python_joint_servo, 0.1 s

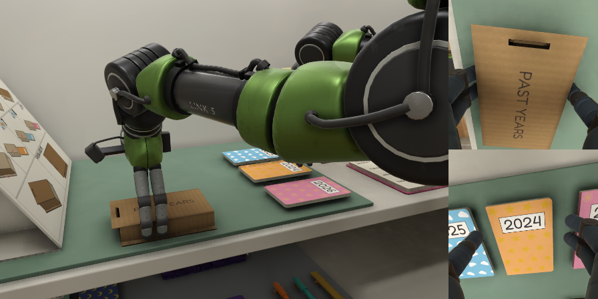R joints -27 13 83 -24 -62 -138, 576 -13 60, 2 4 -100, -99 17 -2, 97, tips 0 -57 146, 12 56 147, -12 56 147. L joints 19 -2 96 20 -59 148, 500 335 28, 0 0 -100, 99 -13 0, 93, tips 0 55 145, 12 -55 146, -12 -55 147. Torso joints 697. Base. Camera -37 465 300, 85 -43 -29, -46 -89 -2
right.servo_j([-0.465, 0.236, 1.442, -0.422, -1.088, -2.406])
right.gripper.move(0.097)
right.move_thumb(0.000, -0.057, 0.146)
right.move_index(0.012, 0.056, 0.147)
right.move_middle(-0.012, 0.056, 0.147)
left.servo_j([0.338, -0.033, 1.683, 0.343, -1.034, 2.589])
left.gripper.move(0.093)
left.move_thumb(0.000, 0.055, 0.145)
left.move_index(0.012, -0.055, 0.146)
left.move_middle(-0.012, -0.055, 0.147)
torso.move(0.697)
base.move(0.000, 0.000, 0.000)

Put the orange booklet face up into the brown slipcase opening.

right.servo_j([-0.453, 0.250, 1.420, -0.404, -1.088, -2.488])
right.move_thumb(0.000, -0.058, 0.146)
left.servo_j([0.339, -0.035, 1.682, 0.346, -1.030, 2.586])
left.gripper.move(0.078)
left.move_thumb(0.000, 0.043, 0.146)
left.move_index(0.012, -0.044, 0.147)
left.move_middle(-0.012, -0.044, 0.148)
